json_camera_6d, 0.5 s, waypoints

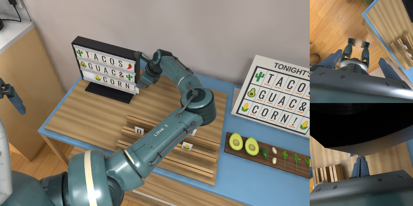R -71 -82 938, -49 41 77, 31 -75 59, 1. L -398 28 515, -6 60 80, 95 -21 23, 110. Base. Camera 832, 7 -60 -80
{"right": {"position": [-0.071, -0.082, 0.938], "rotation": [-0.817, -0.526, -0.236, 0.310, -0.746, 0.589], "gripper": 0.001}, "left": {"position": [-0.398, 0.028, 0.515], "rotation": [-0.303, -0.772, 0.558, 0.951, -0.205, 0.231], "gripper": 0.110}, "base": [0.000, 0.000, 0.000]}

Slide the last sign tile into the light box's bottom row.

{"right": {"position": [-0.071, -0.081, 0.940], "rotation": [-0.816, -0.521, -0.249, 0.300, -0.751, 0.589], "gripper": 0.016}, "left": {"position": [-0.398, 0.027, 0.515], "rotation": [-0.302, -0.773, 0.558, 0.951, -0.206, 0.230], "gripper": 0.110}, "base": [0.000, -0.001, 0.001]}
